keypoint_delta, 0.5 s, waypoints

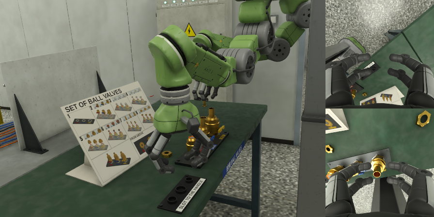R 162 363 1275, 0 100 -1, 65 1 76, 31, tips 18 -24 131, 18 23 131, -18 23 130, -18 -23 130. L 14 315 593, 0 100 0, -94 0 -33, 37, tips 19 27 130, 18 -26 131, -18 -26 130, -18 26 131. Base. Camera 532, -2 29 96, 100 8 0

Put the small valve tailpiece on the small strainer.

R527508706504502506498500498t500500500i500500500m500500500r500501500 L499500500505501501497501498t500499500i500500500m500500500r500500500 B500500500
